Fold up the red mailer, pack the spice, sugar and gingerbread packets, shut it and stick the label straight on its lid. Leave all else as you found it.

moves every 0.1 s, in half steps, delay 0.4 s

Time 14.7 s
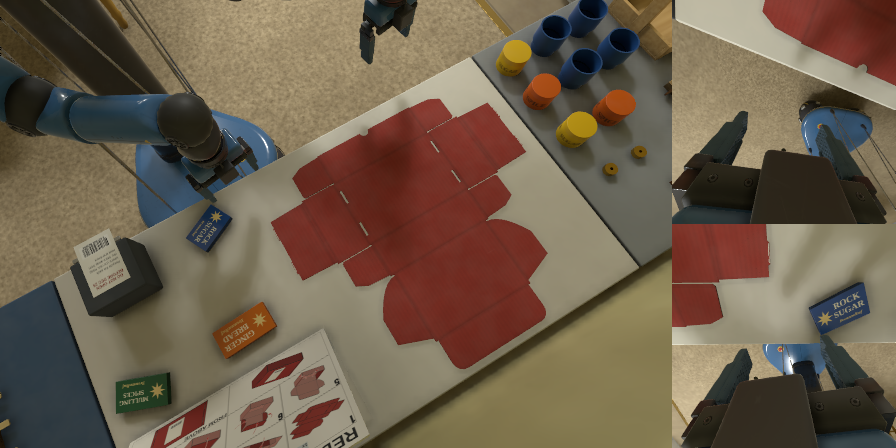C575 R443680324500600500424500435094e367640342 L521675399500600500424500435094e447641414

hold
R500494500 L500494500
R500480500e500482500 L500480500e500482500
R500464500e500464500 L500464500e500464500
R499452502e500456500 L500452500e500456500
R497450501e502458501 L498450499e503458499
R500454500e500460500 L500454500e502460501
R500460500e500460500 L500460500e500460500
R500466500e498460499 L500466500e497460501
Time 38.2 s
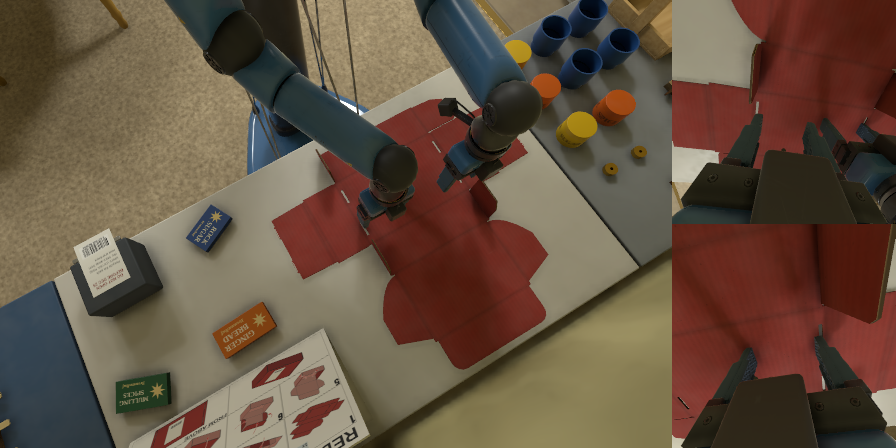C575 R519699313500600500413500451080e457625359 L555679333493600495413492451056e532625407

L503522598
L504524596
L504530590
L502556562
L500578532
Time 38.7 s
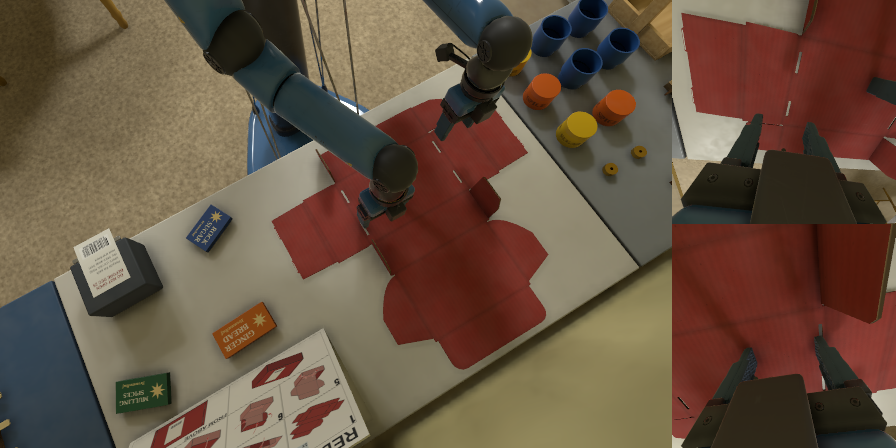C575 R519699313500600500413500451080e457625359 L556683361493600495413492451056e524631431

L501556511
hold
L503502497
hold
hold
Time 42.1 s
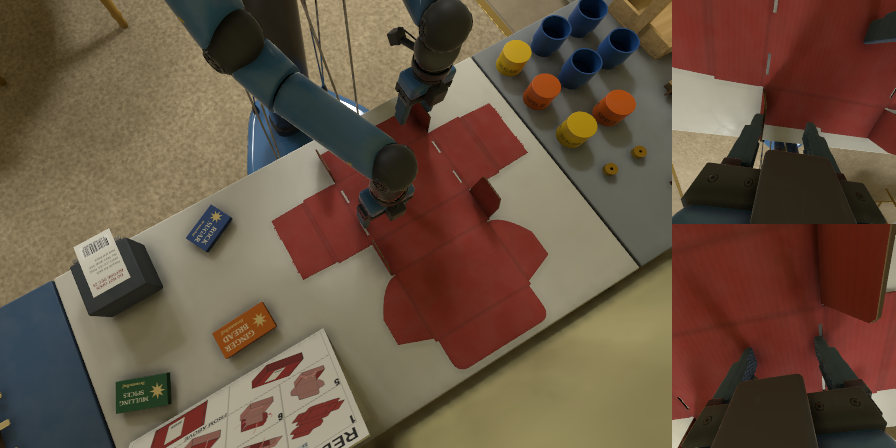C575 R519699313500600499413500450080e457624359 L532682360495600497413494450055e520631439

L496526494
L500474500
L501432511500500500460
L496434539503500497460
L494458568504500493460
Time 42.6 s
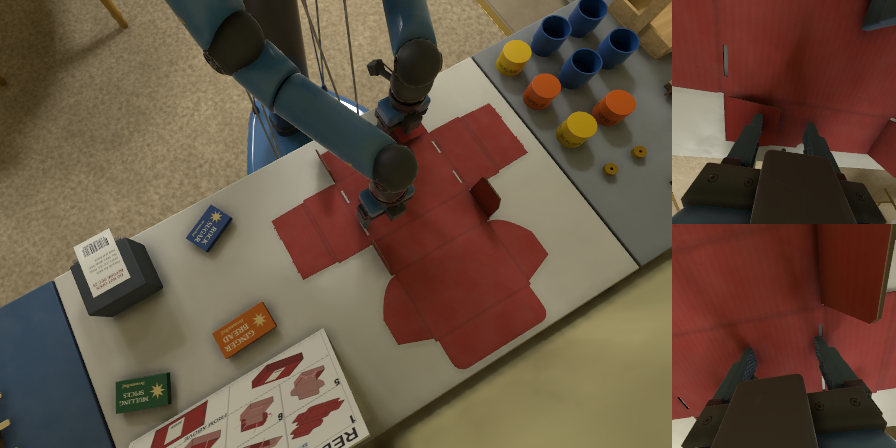C575 R519699313500600500413500450080e457625359 L526696357493600496413492451056e521631437

L511488582505500491500
L533514585506500494500
L559530577509500499460
L572526549504500499470
L549516523
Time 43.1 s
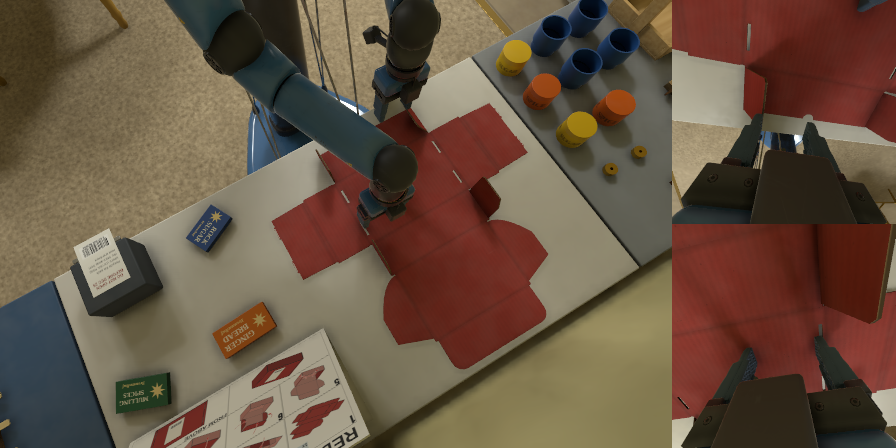C575 R519699313500600500413500450080e457625359 L526682369499600496413497451044e519630450

L519506506
hold
hold
L501502496
hold
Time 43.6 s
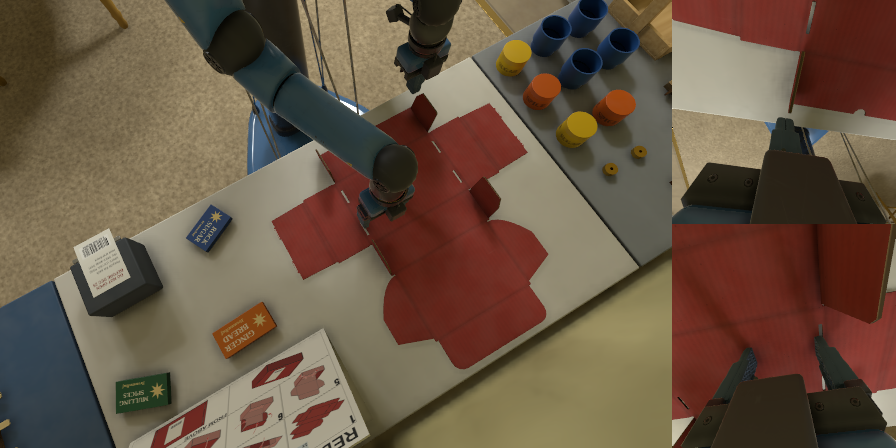C575 R519699313500600500413500450080e457625359 L538687382500600499413499451000e514628458

hold
L507498485502498501500
L511494474
L513488473502498501500
L515480473
L518476470
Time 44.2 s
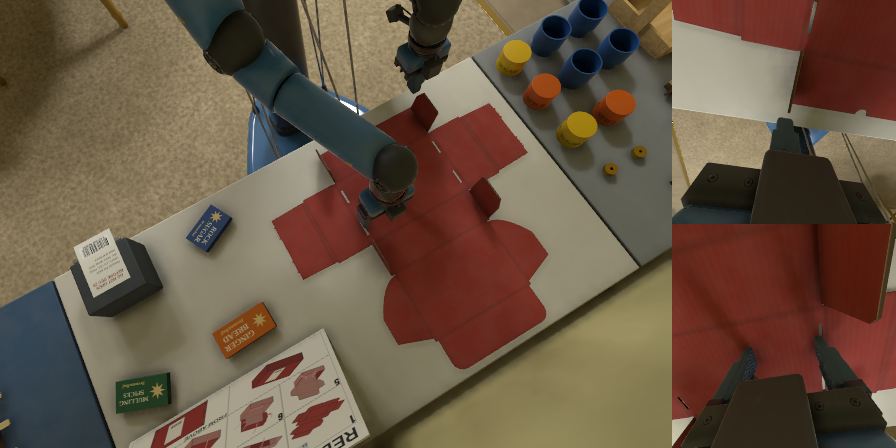C575 R519699313500600500413500450080e457625359 L538687382500600499413500451000e514629457

L520474465
L522478459
L525484456
L526490454
L527496452
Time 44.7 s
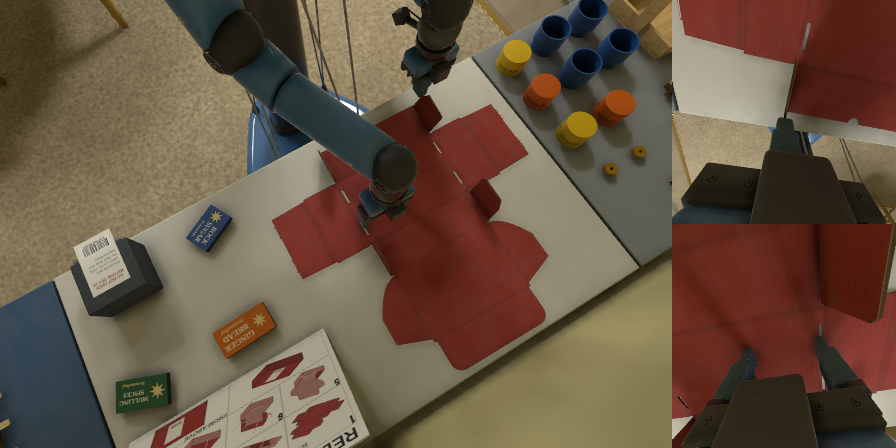C575 R520699313500600500413500451080e457624359 L542681375499600501414500450000e517630449

L528502454
L528508454
L525512458
L523516461
L520520465
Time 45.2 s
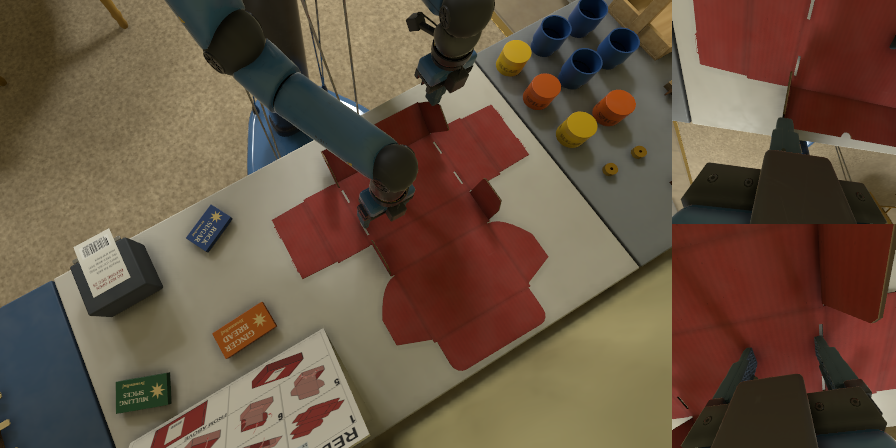C575 R520699313500600499413500451080e457624359 L548677364500600500414500450000e521631437

L518522470
L515524475
L513526479
hold
L503518499
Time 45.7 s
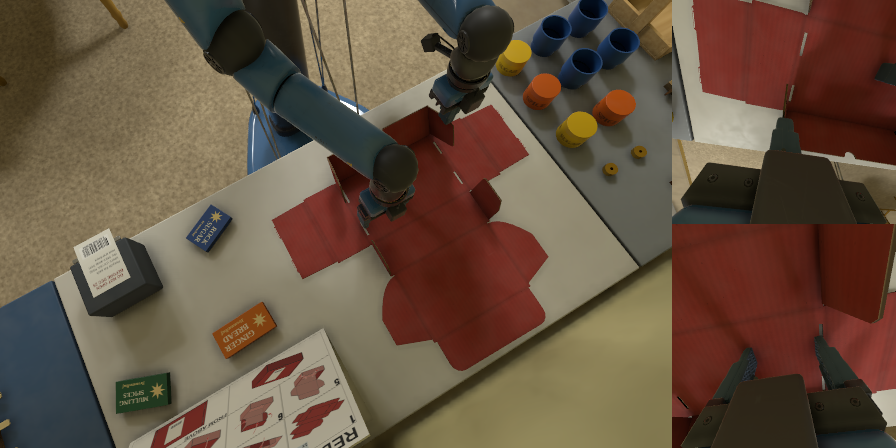C575 R520699313500600500413500451080e457624359 L553678356500600500413500450000e524630428

hold
hold
R497492503501484498514
R496460505501468496500
R499432502500462494500
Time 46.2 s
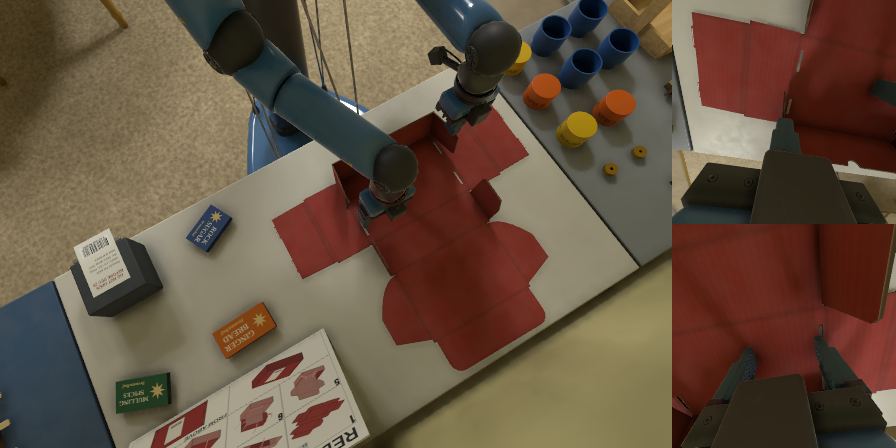C575 R520699313500600500413500451080e457625359 L555680352500600500414500450000e526630425

R497426503500462494500
R498428506500462494500
R500434513500462494500
R504452525500464494500
R511470537500464494500
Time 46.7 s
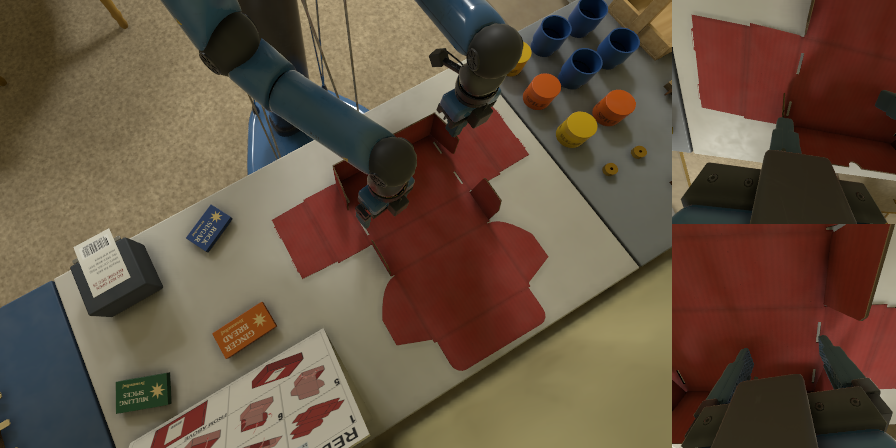C575 R519689314504600501426503432094e453626362 L556680351500600500414500450000e526630425

R514486551500462494500
R515498562500462494500
R514502566502464494500
R515502568502464494500
R516502566500464494500
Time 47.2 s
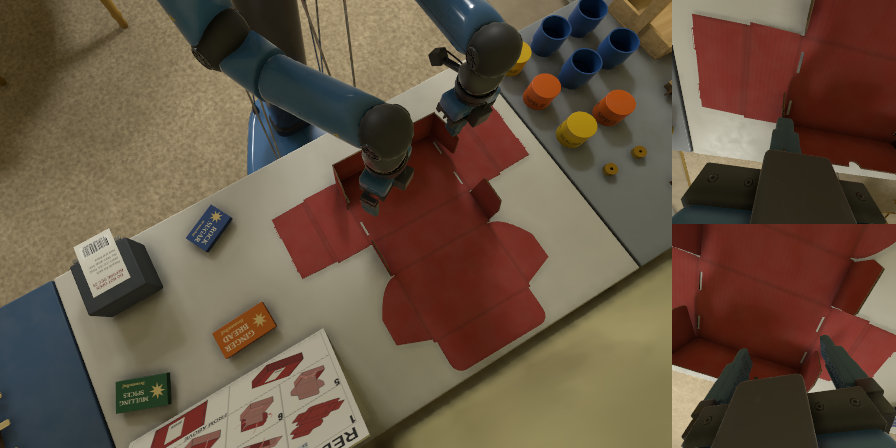C575 R521676322510599503459507409094e449628366 L555680351500600500414500450000e526630425

R516510560500466494500
R514542540501476496500
R509572516501486498500
R509574492
R511560480
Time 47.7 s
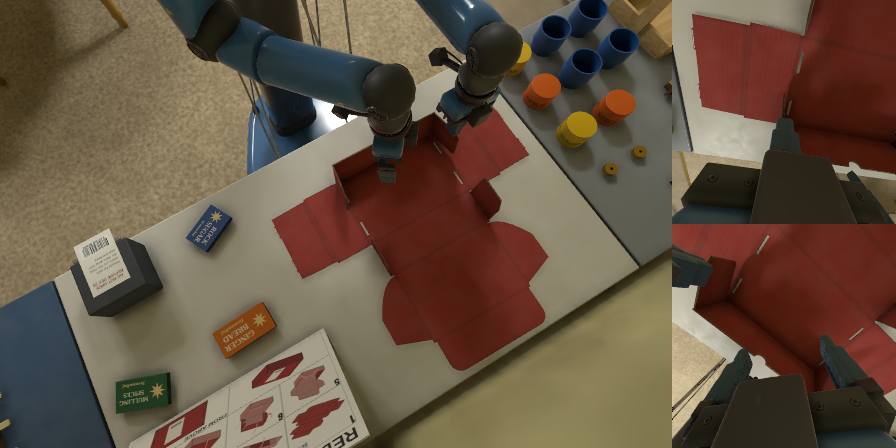C575 R524676339514599507490508401094e445629371 L555680351500600500414500450000e526630425

R511546480
R508538484
R505528491
R501524496
R501522498
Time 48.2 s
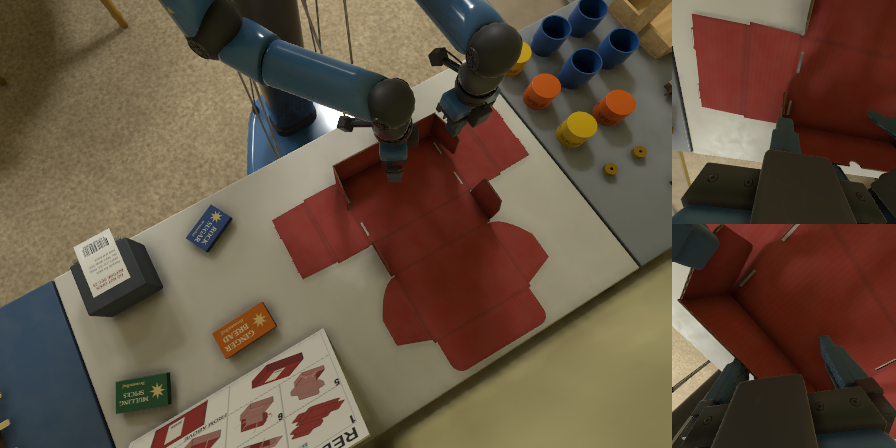C575 R527693341515599509500509400094e447629370 L555680351500600500414500450000e525630425

R501522498
R501522498 L497510503
hold
hold
R500520500 L500498500503516503500
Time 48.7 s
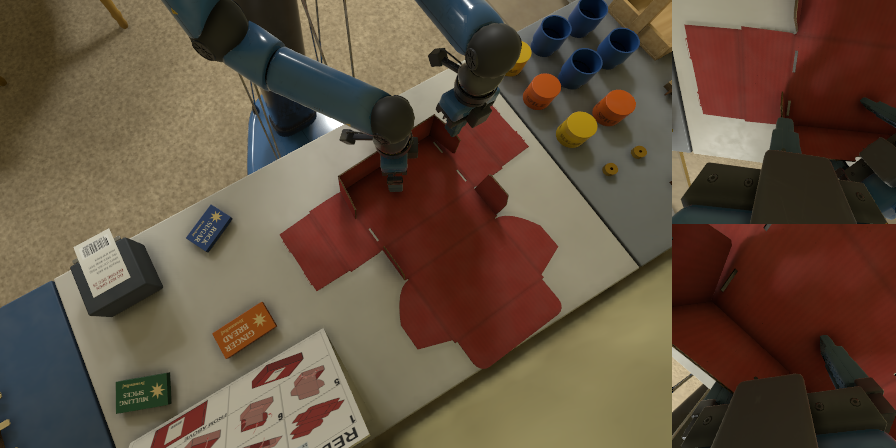C575 R528698339515599507499507400094e449628370 L555680352500600499414500450000e525630425

L500486500503530503540
L502480494501534503540
L506480489501536503540
L515486480501536503540
L521494469501534503540
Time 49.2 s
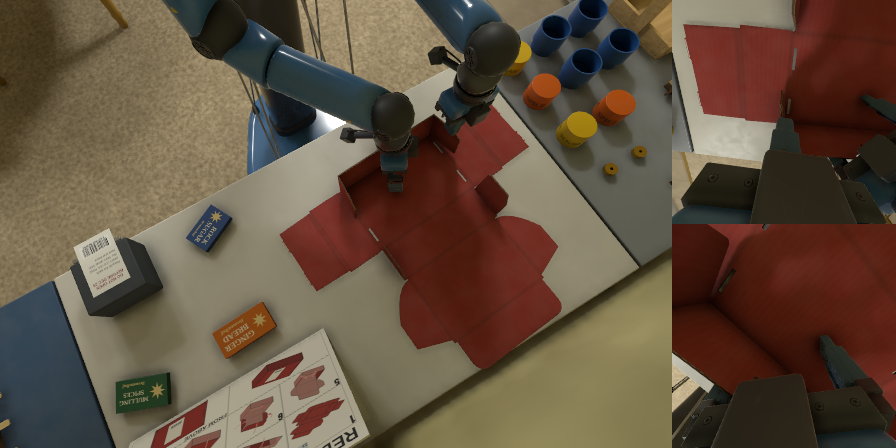C575 R528698339515599505499505400093e448629370 L555679353499600500410500457000e526630425

L525500464501534503540
L527502463500534500540
L527502463500534500527
L526502460501536503500
L526502460501536503500
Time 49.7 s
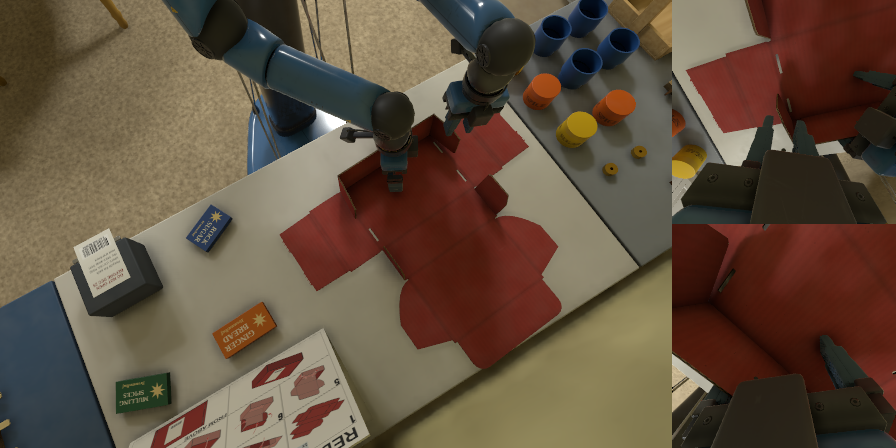C575 R528698339515599505499505400094e448629370 L558675348498600501401498490044e529629418

L526502460499534502500
L527504463499534502500
L527504463501534503500
L526502460501534503500
L526502460500534500500
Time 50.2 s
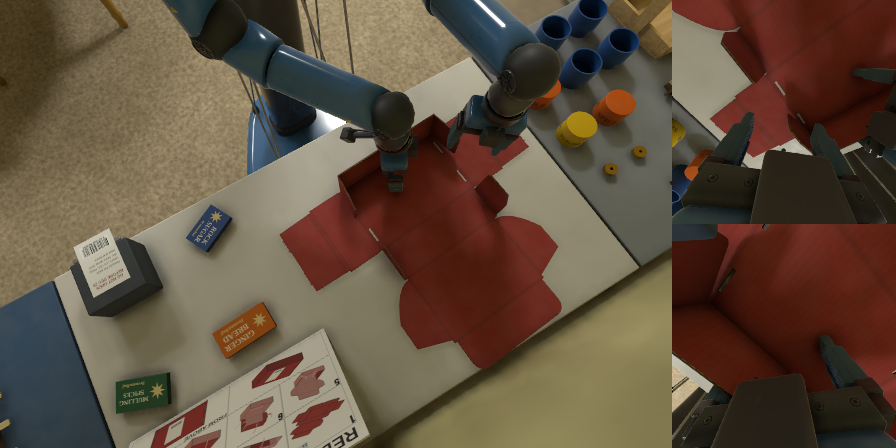C575 R528698339515599505499505400093e448629370 L564675338497600503403496524078e534625408

L527502463500534500500
L527502463499534502500
L526502460499534502500
L525508462499534502500
L518528472499528502500
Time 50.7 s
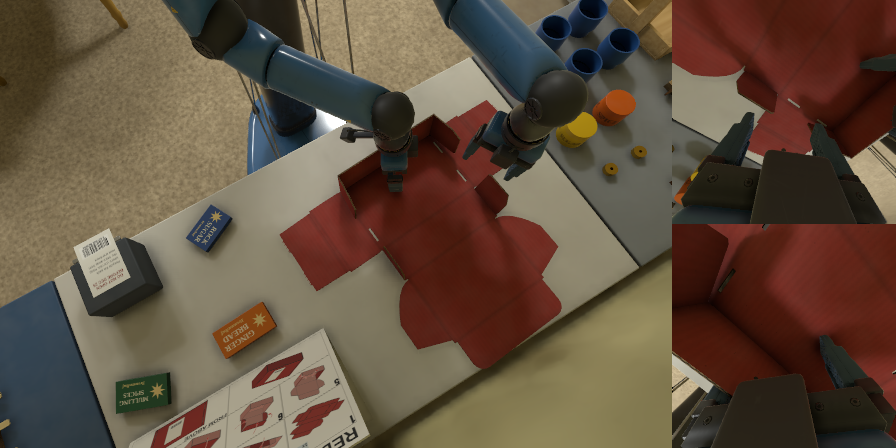C575 R528698339515599505499505400093e448629370 L572676328497600504418495557078e540619397

L510548484500522500500
L505560491500518500500
L504560495500514500500
L503536497500508500500
L501512496
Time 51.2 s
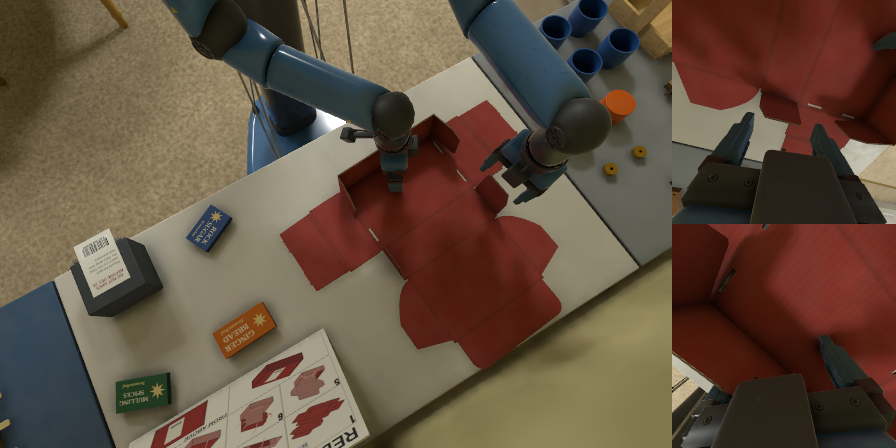C575 R528698339515599505499505400093e448629370 L577681320496600505438494578078e545613388

hold
hold
hold
hold
L503504497
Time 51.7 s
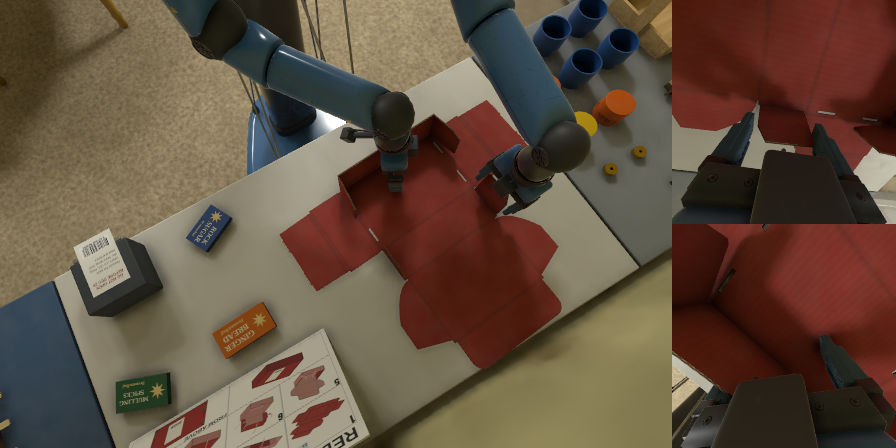C575 R528698339515599505499505400093e448629370 L577689320497600505444494582078e545611386

L503506497
hold
hold
hold
L496496501
L492490506
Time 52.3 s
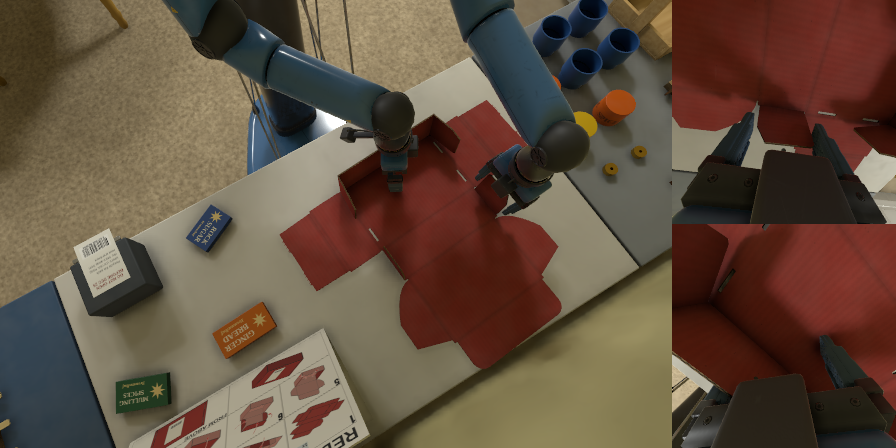C575 R528698339515599505499505400093e448629370 L577689320497600505443494582078e546611386

L491484509
L489480513
L485480520501500503500
L482480528
L478484535
L475490538
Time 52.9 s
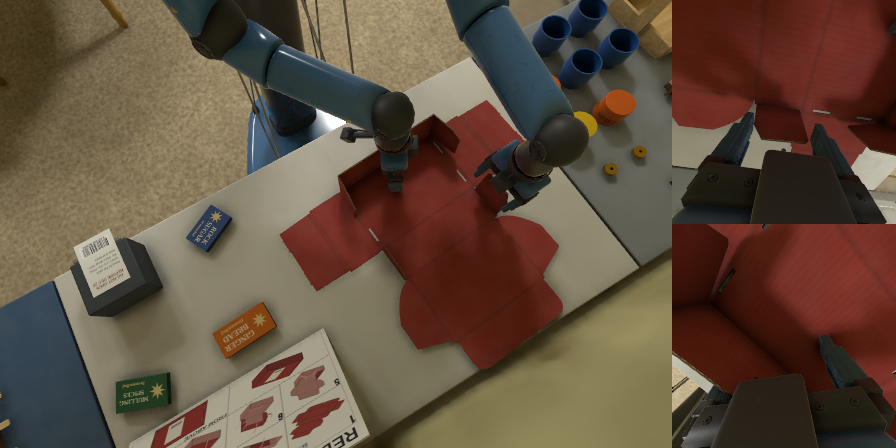C575 R528698339515599505499505400093e448629370 L575685322497600505443495582079e543615390

L471498541
L471504543
L471510543
L473516544
L474522540
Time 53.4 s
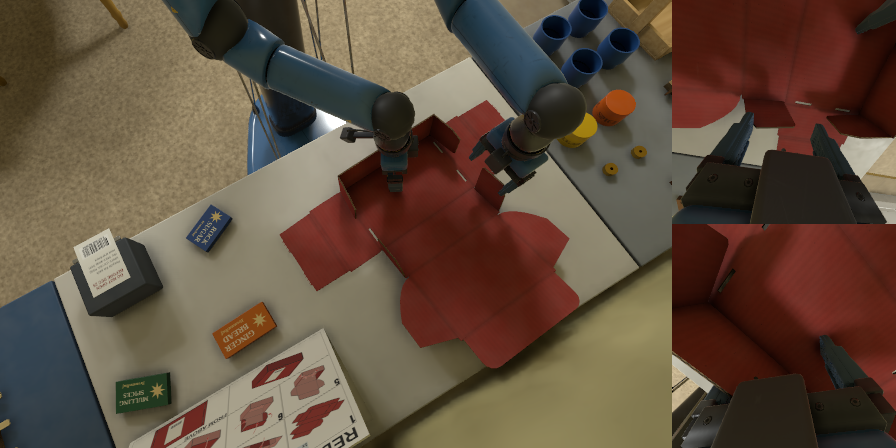C575 R528698339515599505499505400093e448629370 L570678329498600502443497582079e538622400

L477528537
L481534532
L484540528
L487544525
L488546523
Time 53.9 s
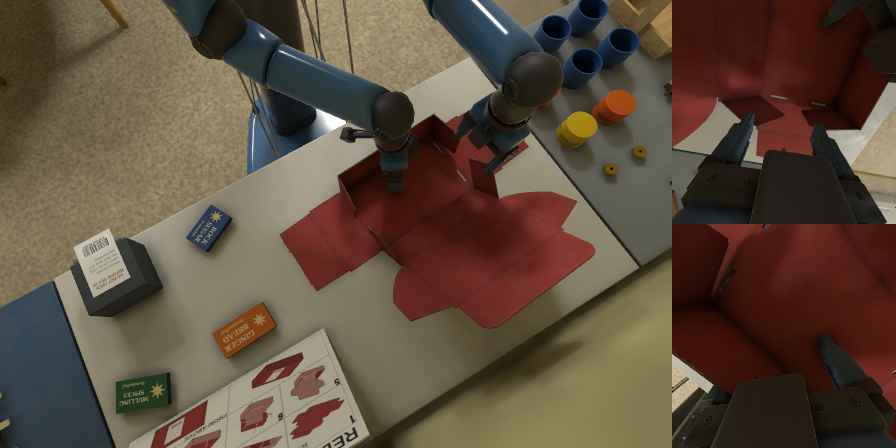C575 R528698339515599505499505400094e448629370 L563677340498600502443497582078e532626411

L486540510
L485534495
L484528486
L484526484
L491526489
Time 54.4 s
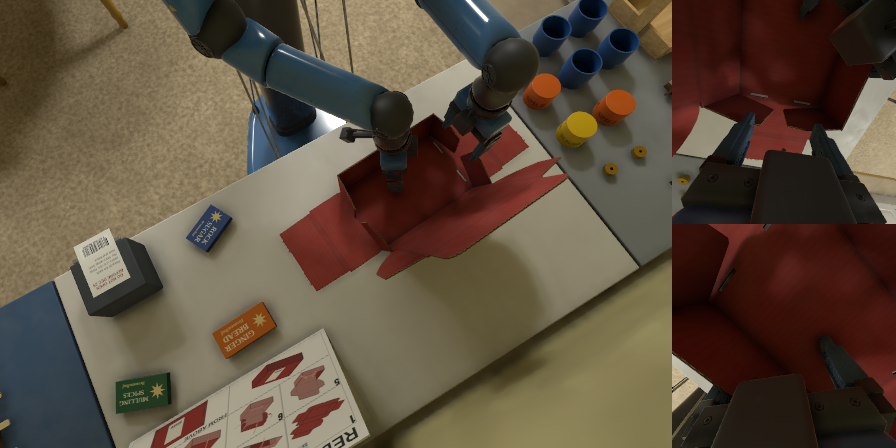C575 R528698339516599504499504400094e449629370 L558680347499600502443497582076e529629418

hold
L504524495505502504500
L506524496
hold
R500512500 L505524497
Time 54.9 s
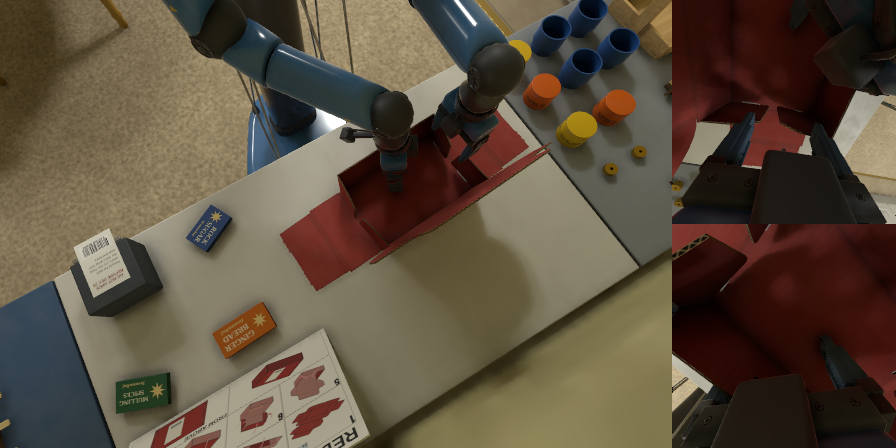C575 R528698339515599504499505400094e449629370 L554681345498600503443496582076e528628417

R496492505 L504524499
R492466510 L502524501
R496438507
R499424504
R500418500
R491426484503506503462 L504524499
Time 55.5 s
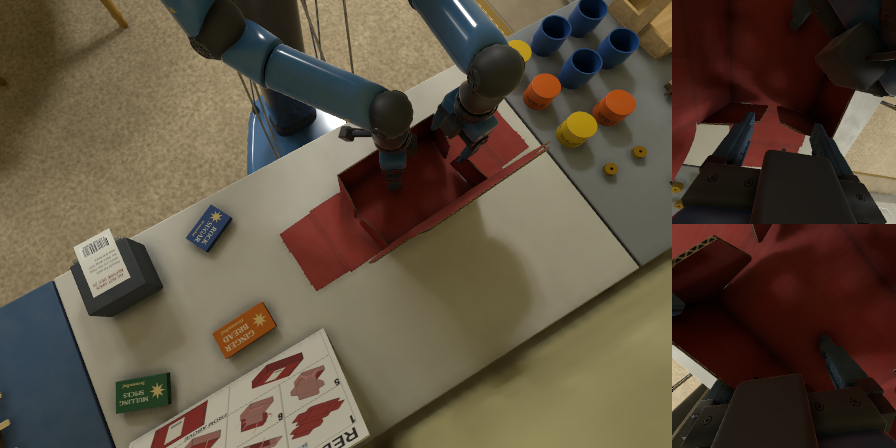C575 R526693341515599507499507400094e447629371 L554681345498600504443496582077e528629417

R465456454503516503500
R443484432503524505500
R432500425502526507500
R431504422502528507500
R433506423502528507500
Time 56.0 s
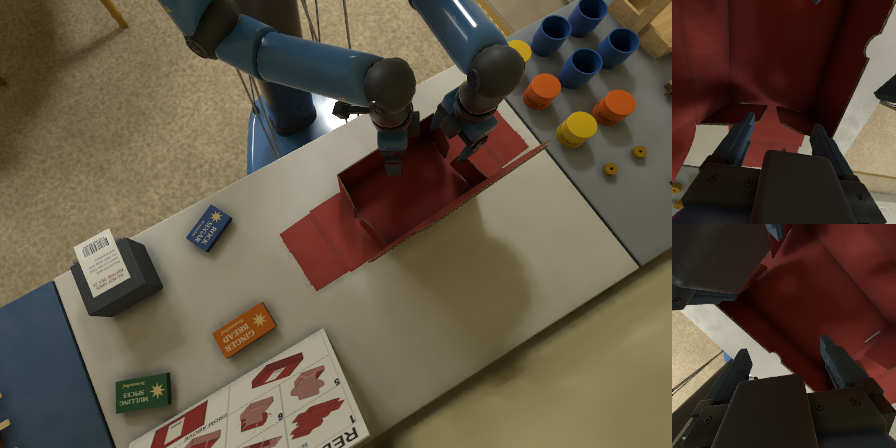C575 R520675335515599508491509401093e445629371 L554681345497600504444495582077e528629417

R433506423502528507500
R431506422502528507500
R431508422500528506500
R433514423500530506500
R440530427502532507500
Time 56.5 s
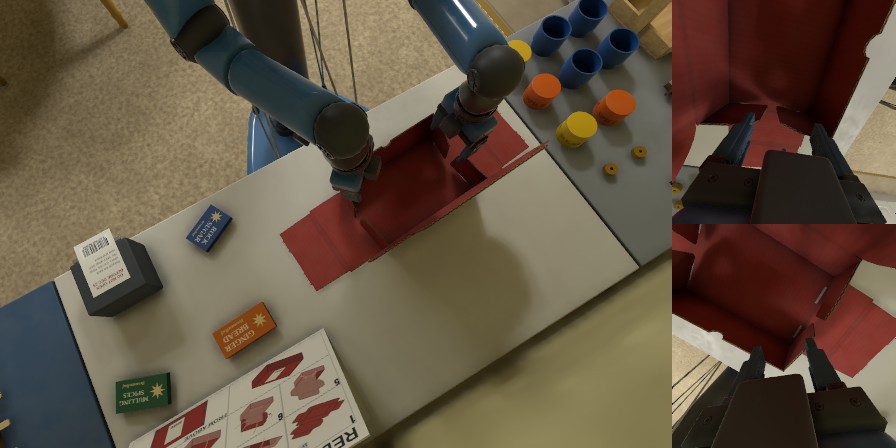C575 R501675315512599506465510407056e441630368 L554681345497600504444495582077e528629417

R450554435501532509500
R459572440501534509500
R464578444502534507500
R471568454502528507500
R485538474499516504500
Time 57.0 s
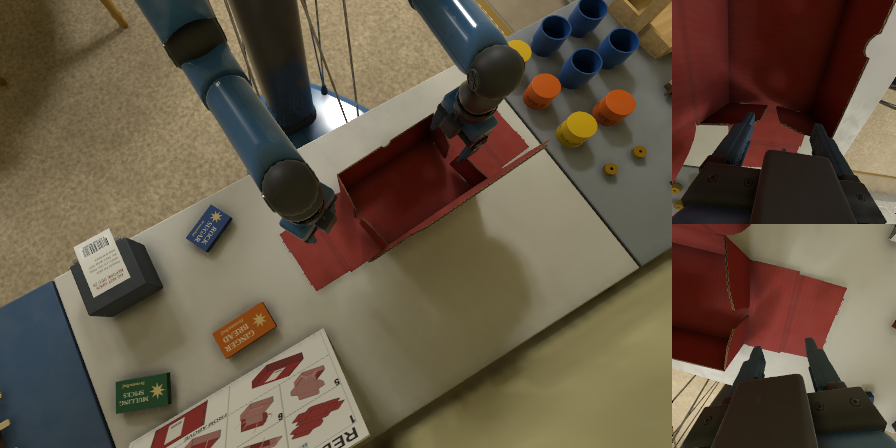C575 R485682298508600505441509420056e440629362 L554681345497600504444495582077e528628417

hold
hold
hold
hold
hold
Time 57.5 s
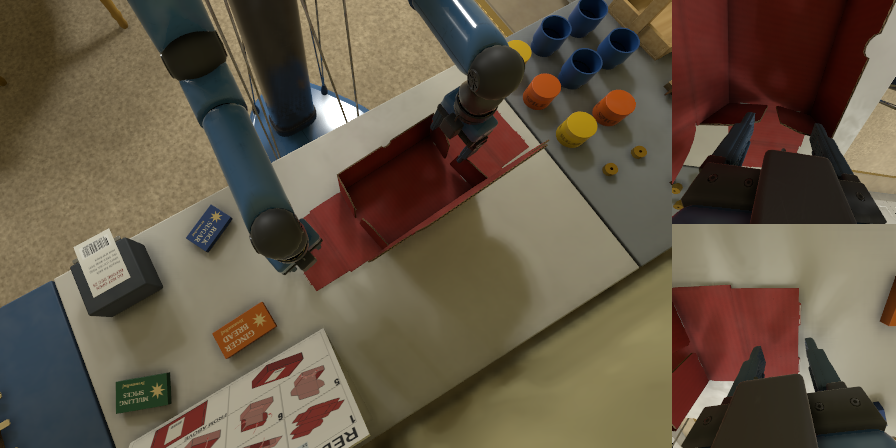C575 R478695289506600505426508433056e441628357 L554681345497600504444495582077e528628417

R506502496
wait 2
R503502497502500501500
hold
R503504497
R503520497
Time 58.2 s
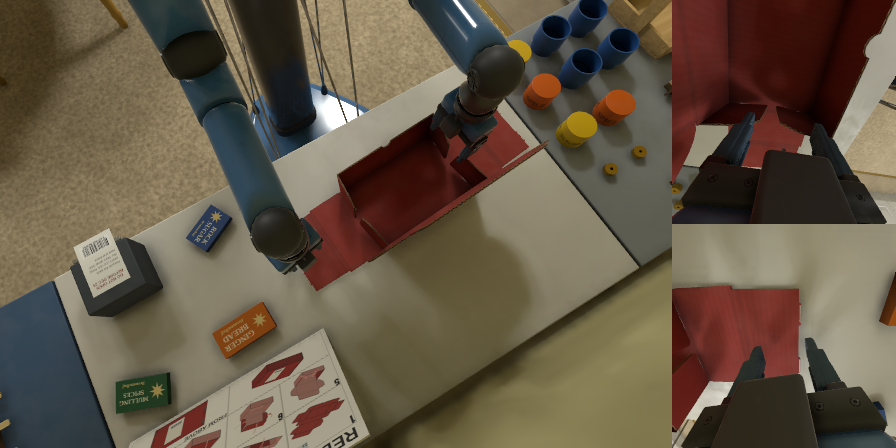C575 R479695289506600505426507433056e441628357 L554681345497600504444495582077e528628417

R505536497
R509530499
R510514501
R516508503
R521508507
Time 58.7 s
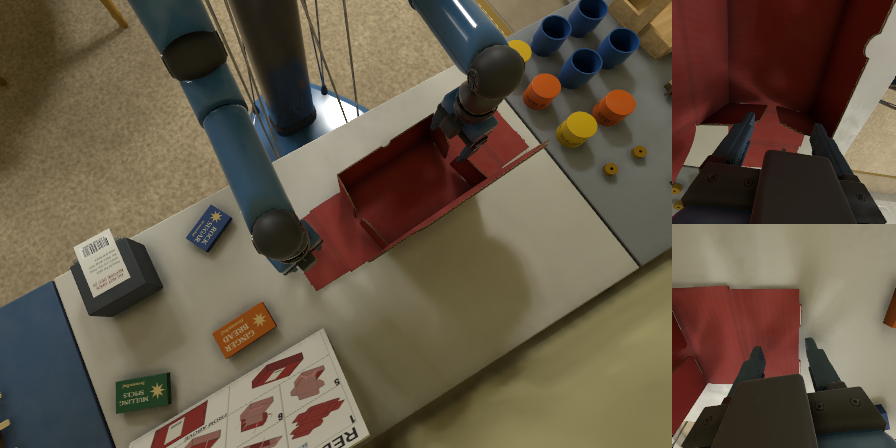C575 R479699289506600505426508433056e441627356 L554681345497600504444495582077e528628417

R517506506
R511504504
R511494504499498496500
R511482504494498492500
R511470504488500485500
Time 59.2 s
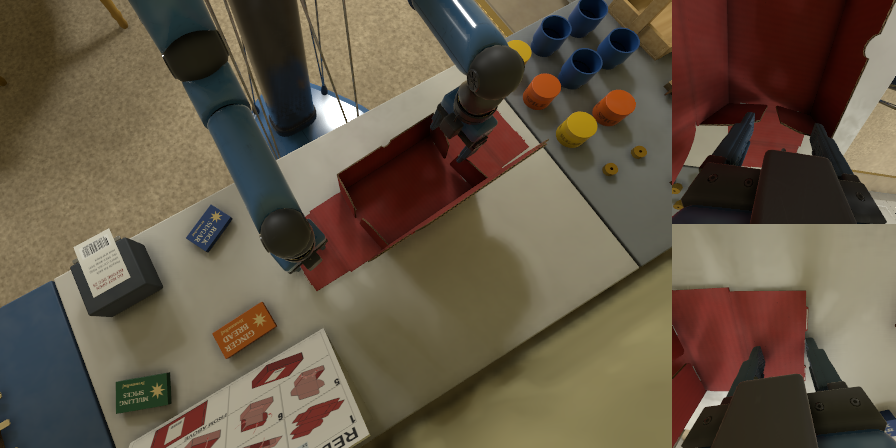C575 R480699290504600504426506433057e442627356 L554681345497600505444495582077e528628417

R515462507484500480500
R520456509485508482500
R526452511489520488500
R532450511496526494500
R535448514499528497500
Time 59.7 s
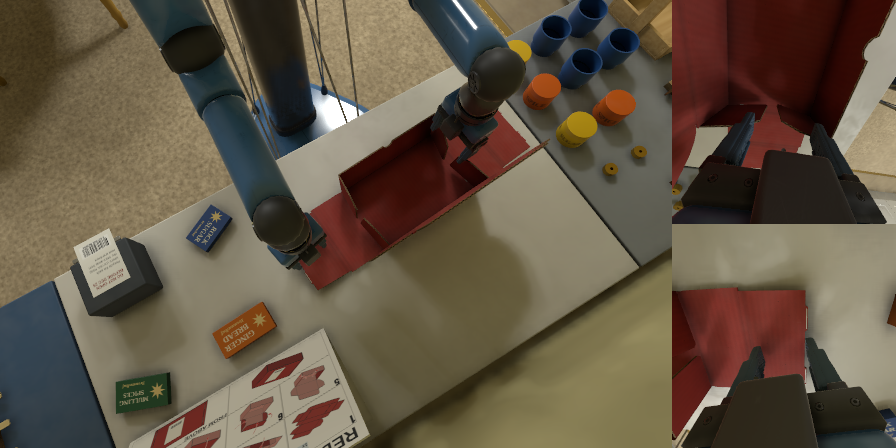C575 R482692290515599493426506434057e438629364 L554681345497600505444494582077e528628417

R542450518501520498500
R546452526
R549456529
R553462530502500501481
R558472534502498501500
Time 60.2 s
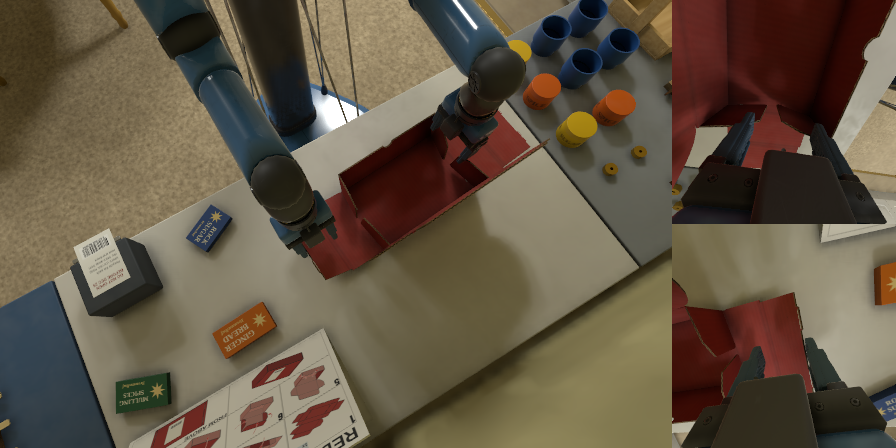C575 R490677294516598485414507450056e437630369 L554681345497600505444494582077e528628416

R561482537501496498500
R563494540501494498500
R564502541500492500500
R564508541502492501500
R563510538503492499500
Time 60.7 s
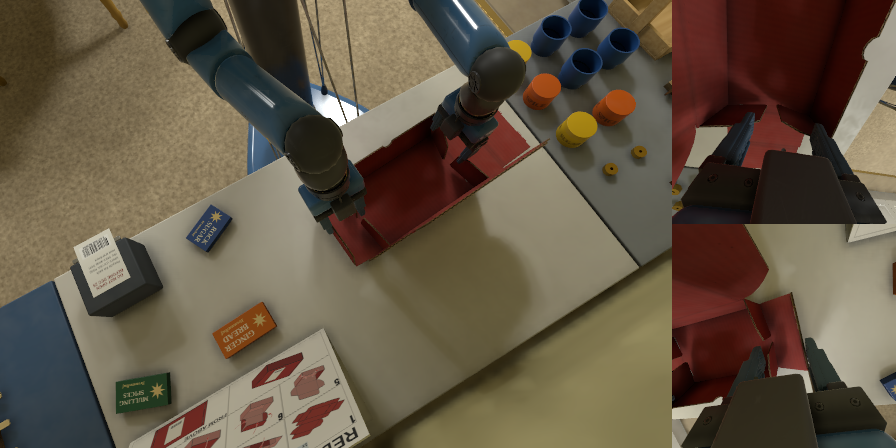C575 R503669303516598485414507449048e440630368 L554681345497600505444494582077e528628416

R558518534501494498500
R551528530501496498500
R537540521
R521550511
R511554504
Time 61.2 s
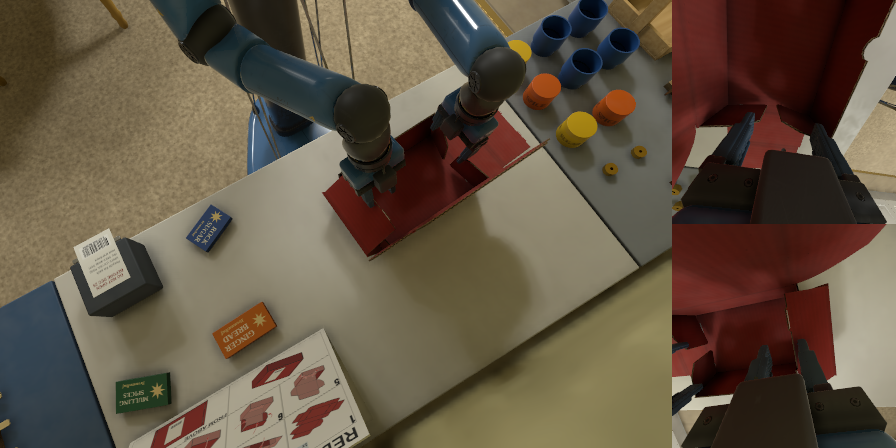C575 R519671315517598486418507443037e445629368 L554681345497600505444494582077e528628416

R503560499
R496566494
R489574488501500503465
R473574480503500511500
R458580469504502520500
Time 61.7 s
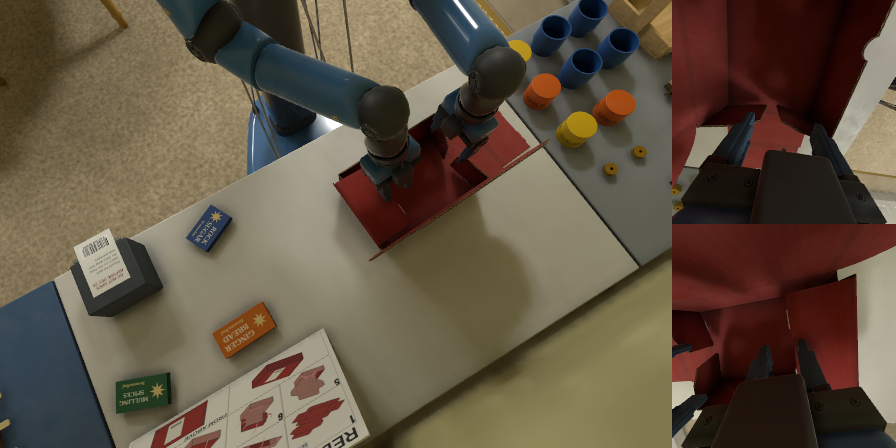C575 R526682319519597486419508442035e447629368 L554681345497600504444495582077e529628416

R506506489501500498500 L502506488502500501500
R523502501502498488524
R513512498501498492500
L502506501
hold
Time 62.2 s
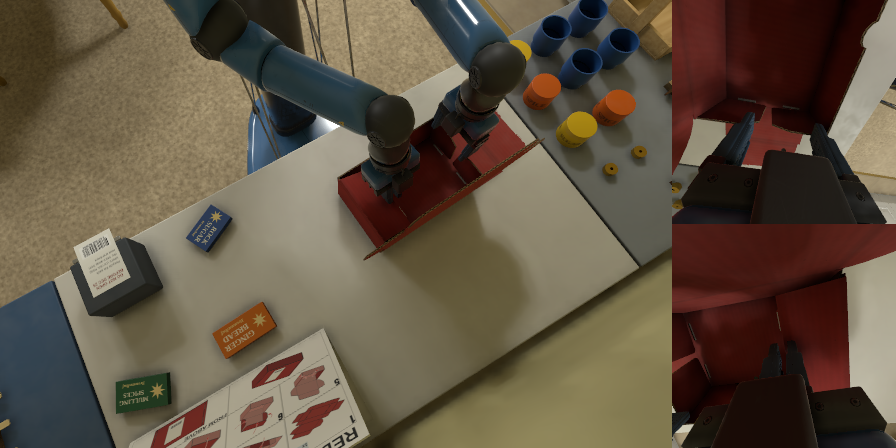C575 R525683318516598486418505443000e449628367 L554681345497600504444495583078e528628417

hold
R501500498
hold
hold
hold
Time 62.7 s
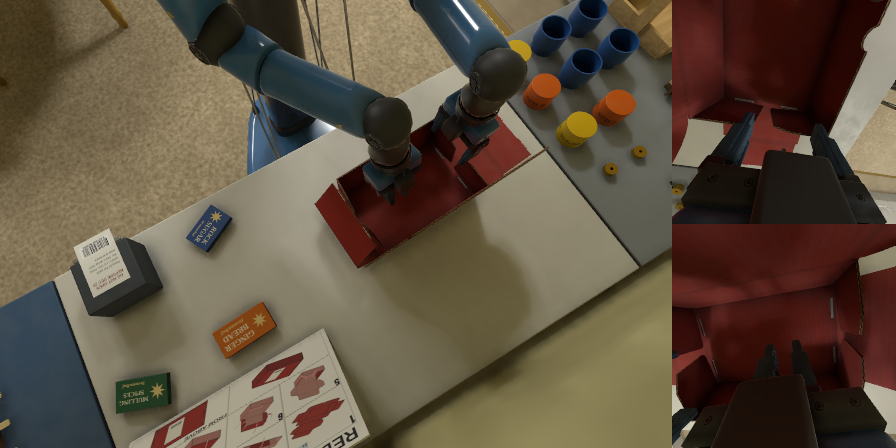C575 R526685318517598486418506443035e448629368 L554681345497600504444495582078e528628416

R502508501500500500465 L501514498
R502516501 L503518499
R502520501
R503520499
R497518495 L503518499
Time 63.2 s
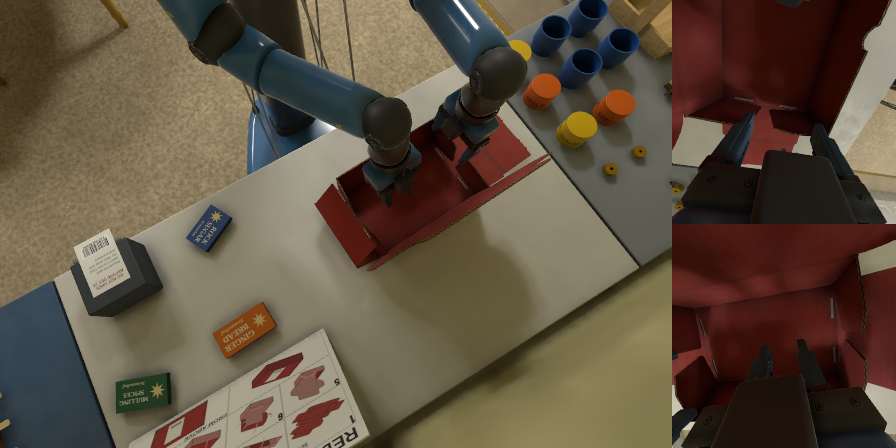C575 R526685318517597486418507443035e448628368 L554681344497600504444495582078e528628416

R490512492
R484508490
R480508489
R479508489
R479506487
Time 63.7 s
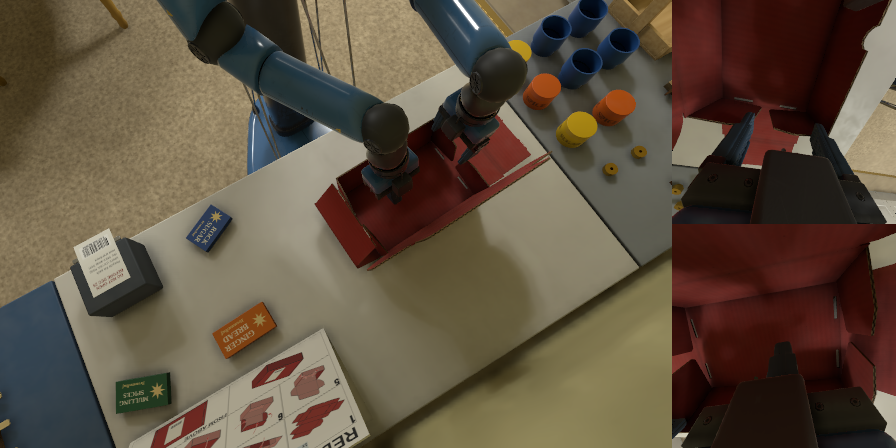C575 R524690317517597486418507443000e447629368 L554681345497600505444494582077e529628416

R481506487
R481510487501500503500
R487516489500504513500
R494520494501506522500
R501522496501506522500
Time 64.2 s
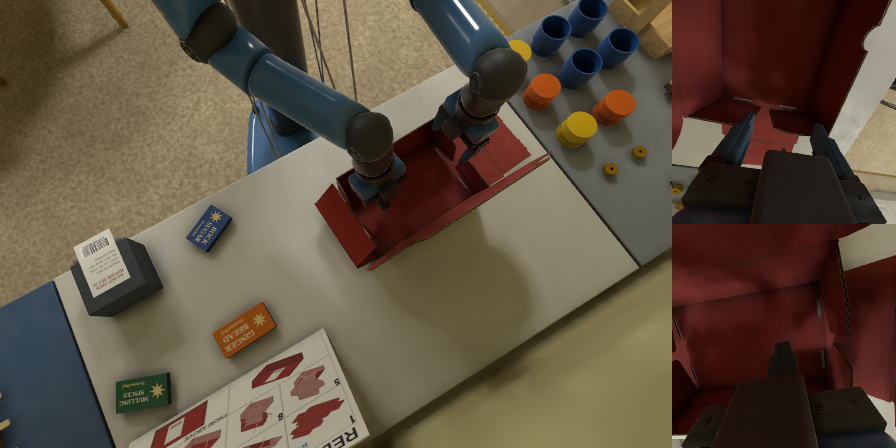C575 R518691314517598486418507443000e444629369 L554681345497600505444494582077e529628416

R503520497501506517500 L503518499
R503518499501502509500
R502520501
R503520499
R503518497
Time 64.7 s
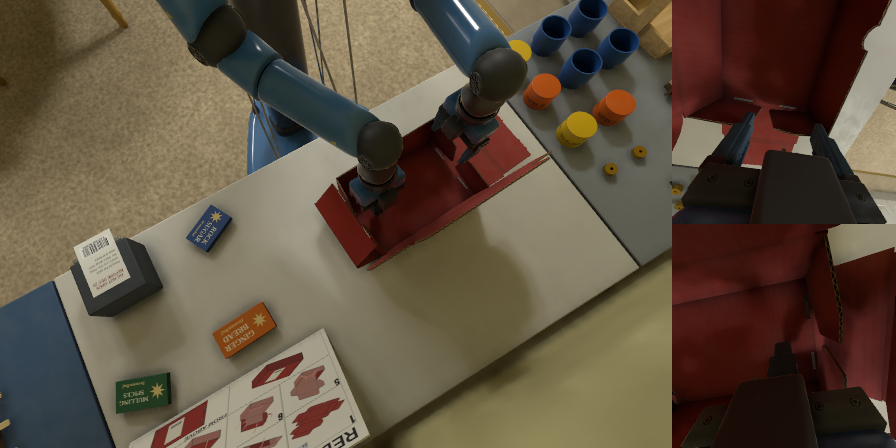C575 R516696313501599486416494447000e450628365 L554681345497600505444494582077e529628416

hold
hold
R503516499
R503518499
L505520491
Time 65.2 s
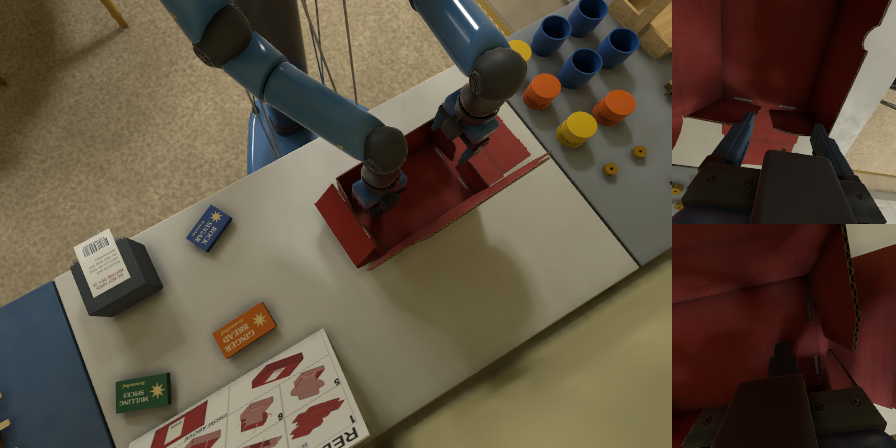C575 R516699313501599487416494446000e451627365 L554681345497600505444494582078e529628416

L507522485500502500500
L511524480
R503512499 L511526479499502502500
R504482499 L512526483
R504444499503500499500 L510526489
R509420499502498494500
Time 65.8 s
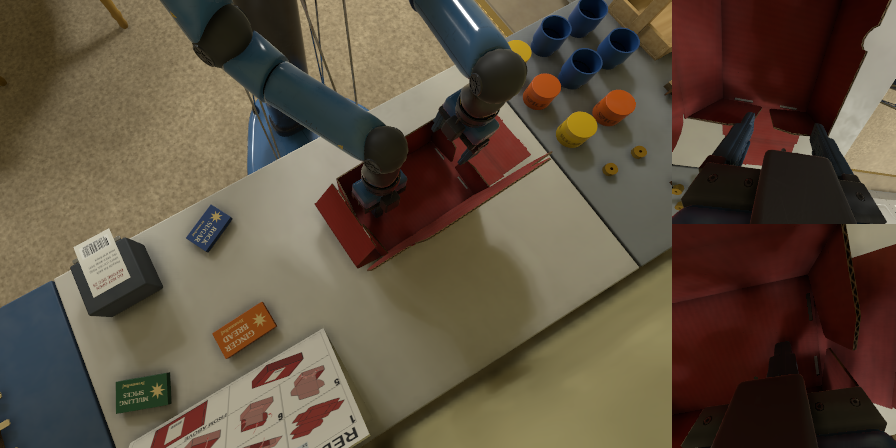C575 R517699313501599486416494446000e451627365 L555681344497600505444494583076e529628414

R506416500502498494500
R506416502501500496500
R506416500501500496540
R504418495502498494540
R496426488507498492540
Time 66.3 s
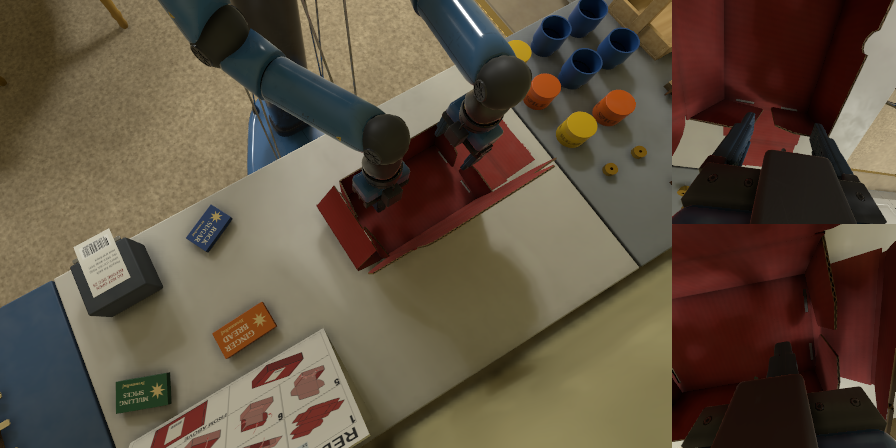C575 R517686314504599487416497446000e449628366 L556681341497600505445494583076e530627413

R473452474517498487540
R449480456525498481540
R438496446528496478540
R438500446528496478540
R440500446528498480533
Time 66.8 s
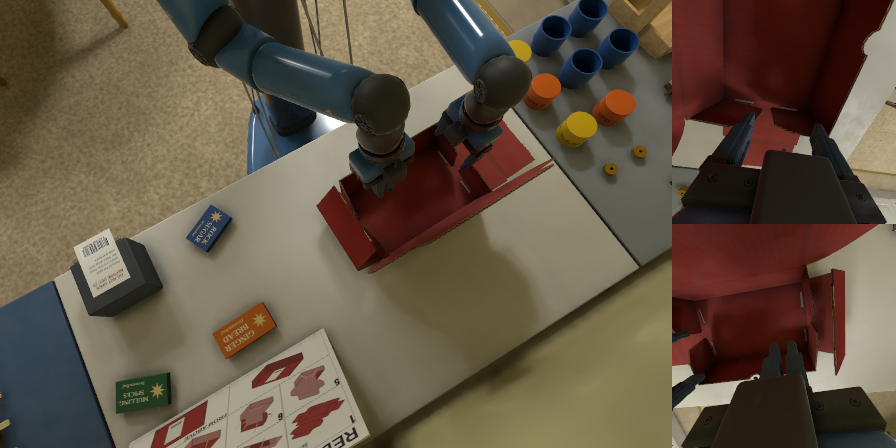C575 R514663313513599493417507445032e448628364 L556681342497600505445494583077e530627413

R443500449525498481500
R467500468516498489500
R492502487
hold
R505502497
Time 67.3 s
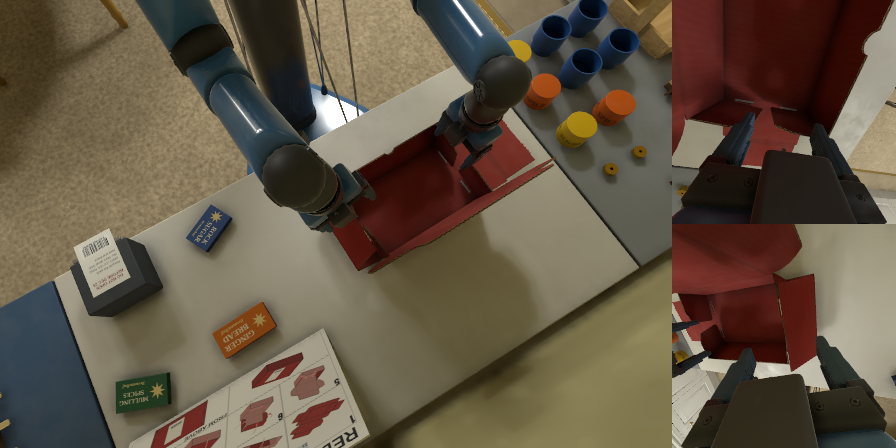C575 R497661299534592519424539448094e442627356 L556681342497600505445494583077e530627413

R507508498
R516532497502502501500
R527556496501504503500
R530562498501504503500
R528558503
